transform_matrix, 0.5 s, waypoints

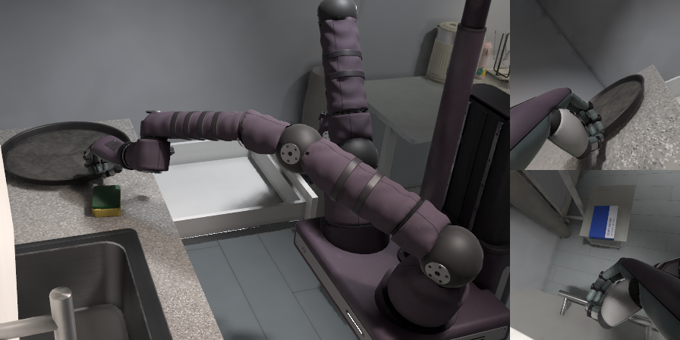R 15 -608 44, 59 -56 -58, -71 -1 -71, 3, tips 15 36 139, 20 52 140, 4 55 140, -13 51 136, -28 54 121. L 606 -490 182, 25 -46 -85, -42 74 -52, 0, tips 12 -35 139, 22 -46 139, 5 -48 137, -12 -51 135, -28 -48 121. Camera 763 923 1000, -33 -80 -50, -94 34 6
right matrix: -0.392 -0.707 0.589 0.015 -0.826 -0.011 -0.564 -0.608 0.405 -0.707 -0.579 0.044; gripper: 0.003; thumb: 0.015 0.036 0.139; index: 0.020 0.052 0.140; middle: 0.004 0.055 0.140; ring: -0.013 0.051 0.136; little: -0.028 0.054 0.121
left matrix: -0.875 -0.416 0.249 0.606 -0.484 0.745 -0.459 -0.490 0.006 -0.522 -0.853 0.182; gripper: 0.000; thumb: 0.012 -0.035 0.139; index: 0.022 -0.046 0.139; middle: 0.005 -0.048 0.137; ring: -0.012 -0.051 0.135; little: -0.028 -0.048 0.121

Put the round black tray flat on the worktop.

right matrix: -0.390 -0.706 0.591 0.017 -0.832 -0.005 -0.555 -0.606 0.395 -0.708 -0.585 0.043; gripper: 0.000; thumb: 0.013 0.063 0.128; index: 0.019 0.037 0.133; middle: 0.004 0.047 0.136; ring: -0.012 0.043 0.131; little: -0.027 0.049 0.119
left matrix: -0.874 -0.432 0.223 0.605 -0.486 0.773 -0.407 -0.488 0.004 -0.464 -0.886 0.170; thumb: 0.015 -0.062 0.128; index: 0.019 -0.033 0.132; middle: 0.005 -0.039 0.132; ring: -0.012 -0.047 0.134
